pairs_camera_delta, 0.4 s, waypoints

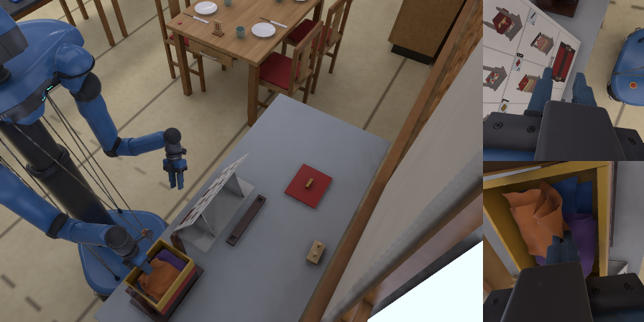R -355 413 1320, 30 70 64, -78 -21 59, 3. L -283 108 1523, 3 94 33, -88 -13 46, 30. Base. Camera 1531, 0 -58 -82

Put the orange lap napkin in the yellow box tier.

R: position x=-3 y=+2 z=+8 rotation rx=+0.7 ry=-0.8 rz=+0.5 grip=-3 | L: position x=+0 y=+0 z=+0 | base forward=+0 left=+0 turn_left=+0.0
